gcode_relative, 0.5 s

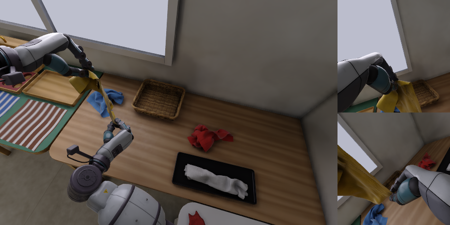R 668 123 197, 61 69 -39, 75 -66 0, 0, tips 21 48 154, 30 65 155, 6 60 154. L 693 201 424, 48 -22 -85, -87 -24 -43, 0, tips 21 -44 154, 30 -62 155, 6 -64 154. Base. Camera 441 -191 777, 54 22 -81, 46 -88 7

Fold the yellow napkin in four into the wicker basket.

T1 G91 G1 X0.9 Y-9.6 Z6.2 A-2.5 B0.1 C0.9 S0.0
T1 M100 (thumb) -0.1 5.5 -1.9
T1 M100 (index) -0.1 -3.7 -1.9
T1 M100 (middle) 0.0 -1.2 -1.1
T2 G91 G1 X-1.0 Y0.9 Z-0.1 A0.0 B0.0 C-0.8 S0.0
